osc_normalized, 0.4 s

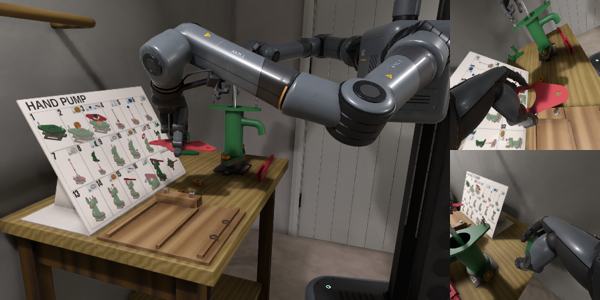R 550 -147 203, -7 49 -87, 99 13 0, 23, tips 16 19 124, 26 73 125, 6 44 75, -13 40 66. L 599 298 137, 0 1 -100, -23 97 1, 45, tips 17 -5 124, 27 -88 125, 6 -44 73, -13 -40 65. Base. Camera 396 1016 326, 13 -96 -26, -99 -14 1

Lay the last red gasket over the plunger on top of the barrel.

[0.000, 0.000, 0.000, 0.000, 0.000, 0.000, 0.52, 0.000, 0.000, 0.000, 0.000, 0.000, 0.000, 0.000, 0.000, 0.000, 0.000, 0.000, 0.000, -0.063, -0.268, 0.234, 0.000, 0.000, 0.000, 0.09, 0.000, 0.000, 0.000, 0.000, 0.000, 0.000, 0.000, 0.000, 0.000, 0.000, 0.000, 0.000, 0.000, 0.000, 0.000]
